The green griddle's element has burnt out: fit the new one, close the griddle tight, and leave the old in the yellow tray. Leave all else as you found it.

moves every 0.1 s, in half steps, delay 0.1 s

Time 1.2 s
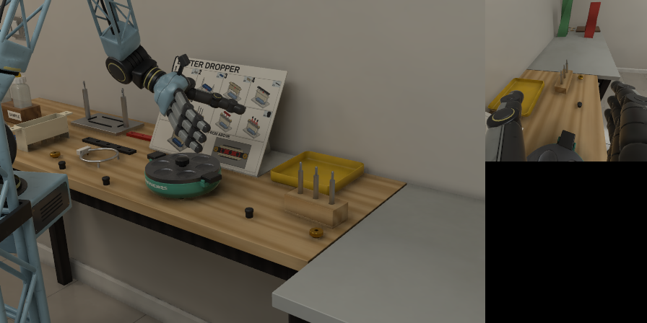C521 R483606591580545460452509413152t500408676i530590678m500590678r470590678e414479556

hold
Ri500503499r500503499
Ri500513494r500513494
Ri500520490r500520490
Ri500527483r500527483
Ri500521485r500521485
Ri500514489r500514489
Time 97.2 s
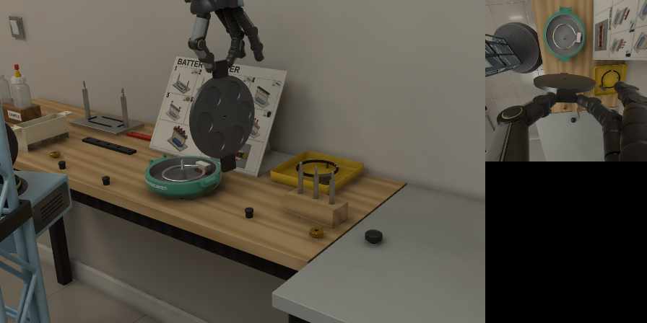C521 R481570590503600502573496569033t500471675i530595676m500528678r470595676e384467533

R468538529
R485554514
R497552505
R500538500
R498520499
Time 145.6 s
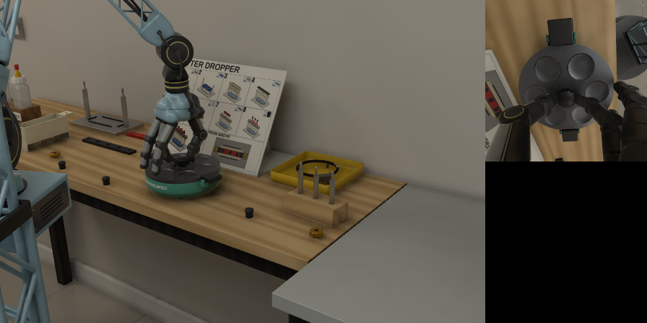C521 R457637615500600500419500441026t500474675i530594676m500524678r470594677e382483586

hold
Re489502505
Re481508514
Re478510519
Re475510522
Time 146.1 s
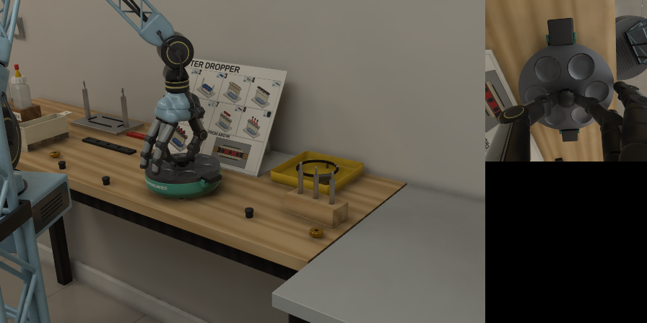C521 R457637615500600500419500441026t500474675i530594676m500524678r470594677e381485588

Re477510523
Re477512523
Re475514522
Re474516523
Re475516526
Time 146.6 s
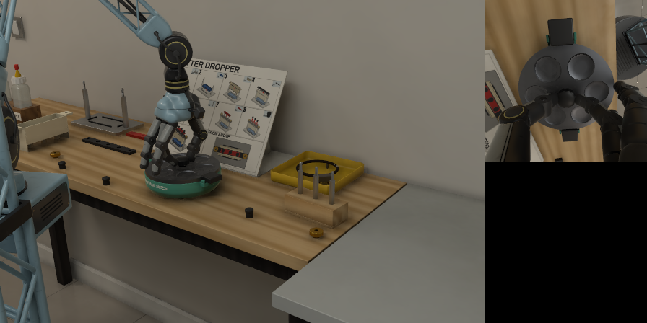C521 R457637615500600500419500441026t500474675i530594676m500524678r470594677e375488595

Re475516526
Re475518526
Re475520526
Re475522526
Re473524528
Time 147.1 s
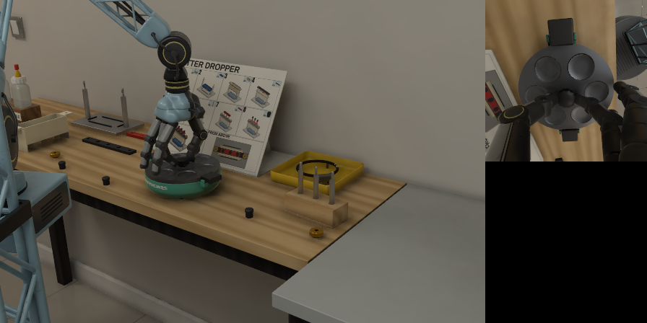C521 R457637615500600500419500441026t500474675i530594676m500524678r470594677e367495604

Re473524528
Re475526529
Re475528529
Re475530529
Re475532529
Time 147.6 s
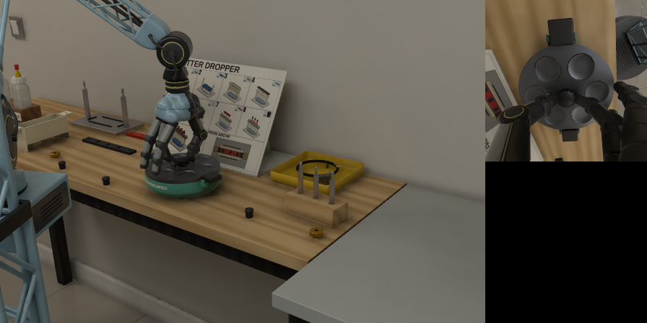C521 R457636615500600500419500441026t500474675i530594676m500524678r470594677e361503612

Re475534529
Re476536532
Re477538530
Re477540530
Re478542528
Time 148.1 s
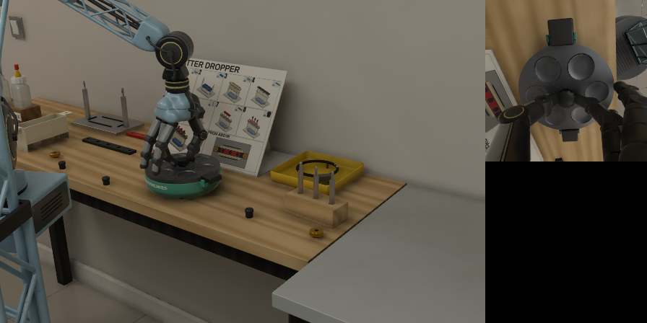C521 R457636615500600500419500441026t500474675i530594676m500524678r470594677e356511619

Re480542530
Rt500519493m500470488e482540526
Rt500506498m500491497
Rt500499500m500499500
Rm500500499
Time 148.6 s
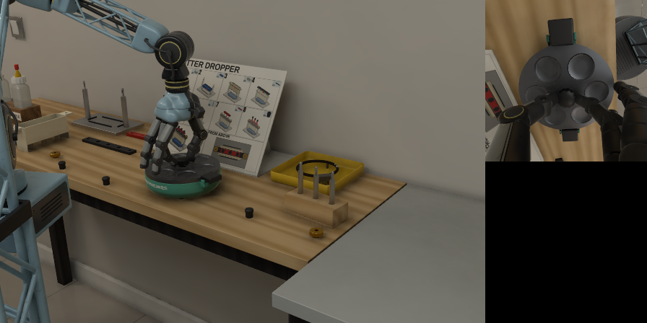C521 R457636615500600500419500441029t500473676i530594676m500526679r470594677e351521626

Rt500499500m500500499
R500500500
R500494500t500497500i500504498m500503500r500504498
R500474500t500492500i500513494m500507500r500514493
R498450496501498498500t500489500i500520489m500511500r500518490e483480483
R494424491502492497500t500488500m500511500r500520487e469464467
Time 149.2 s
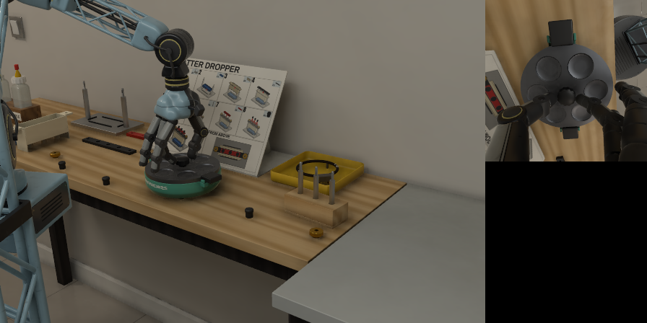C521 R457632615500600500419500441040t500468676i530602672m500531678r470603673e349518623

R487410486505484493500t500488500i500515490m500510500e459446450
R477416477510474490500t500488500i500511492m500510500r500511491e446434431
R470430470513464485500t500488500i500509493m500511500r500507494e439428416
R466442465512460479500t500488500m500511500r500505496e429444420
R465450463510458478500t500490500m500510500e420476443
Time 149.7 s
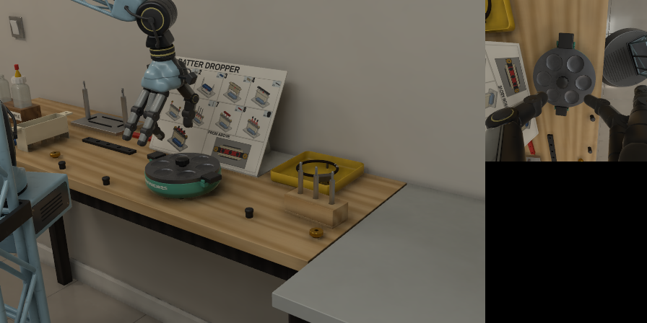C521 R452611610509599510436514425073t500451676i530623658m500548678r470622659e334501604

R463454465509458477500i500501499r500501499e413508467
R465452463510458475500e412524476
R465454463508460474500e418512460
R467458467505464475500r500503497
R475466473504472481500
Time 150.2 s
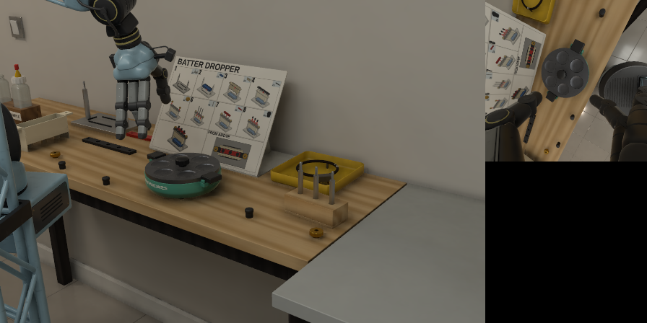C521 R443599601524594525471531409089t500443676i530623658m500555678r470621660e316503595

R484478481502480487500i500502498
R493490493
R498496499498498499500
hold
hold
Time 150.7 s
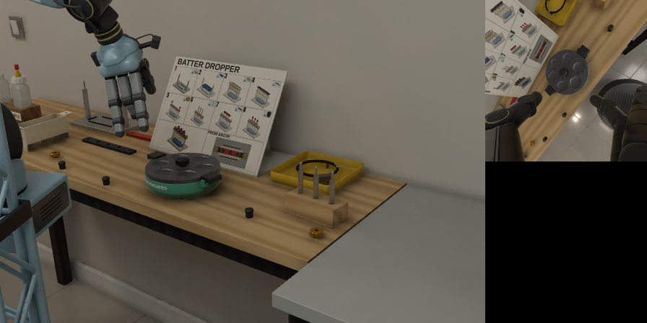C521 R439594597529591531490535407089t500443676i530623659m500555678r470622660e307502586

hold
hold
hold
hold
hold
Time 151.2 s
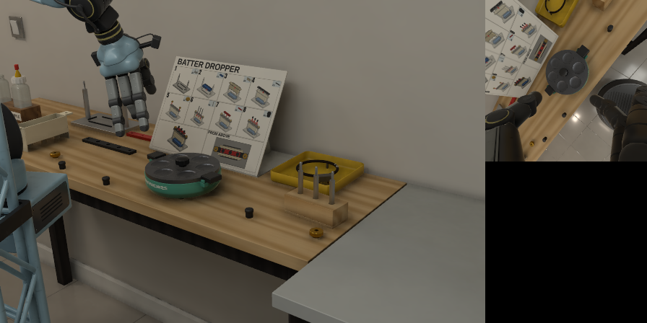C521 R439594597529591530489534407089t500443676i530623659m500555678r470622660e307502587

hold
hold
hold
hold
hold
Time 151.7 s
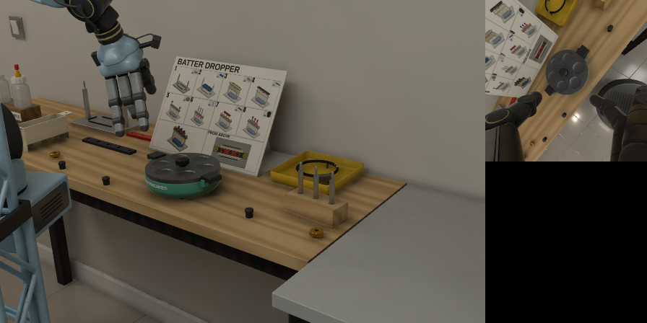C521 R439594597529591530489534407089t500443676i530623659m500555678r470622660e307502587

done
